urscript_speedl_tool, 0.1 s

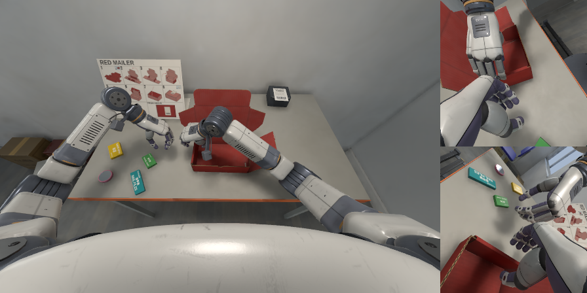R -106 513 356, 3 97 25, -99 -1 16, 52, tips 15 13 125, 21 80 126, 4 80 125, -12 81 122, -28 83 109. L -239 494 336, -14 97 -20, -97 -17 -18, 23, tips 15 -28 125, 21 -66 125, 4 -66 125, -12 -67 121, -28 -69 109. Base. Head 0 56. Camera 1406, 0 83 56, 100 0 0

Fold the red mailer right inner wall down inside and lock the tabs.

speedl(in_tool([-0.011, -0.211, -0.087, -0.35, 0.11, 0.00]), a=5) # right
rq_move(115) # right
set_thumb([0.000, 0.000, 0.000]) # right
set_index([0.000, 0.000, 0.000]) # right
set_middle([0.000, 0.000, 0.000]) # right
set_ring([0.000, 0.000, 0.000]) # right
set_little([0.000, 0.000, 0.000]) # right
speedl(in_tool([0.023, -0.164, -0.011, -0.34, -0.29, 0.31]), a=5) # left
rq_move(192) # left
set_thumb([0.000, 0.000, 0.000]) # left
set_index([0.000, 0.000, 0.000]) # left
set_middle([0.000, 0.000, 0.000]) # left
set_ring([0.000, 0.000, 0.000]) # left
set_little([0.000, 0.000, 0.000]) # left
set_base([0.000, 0.000, 0.00])
set_head([0.00, 0.00])
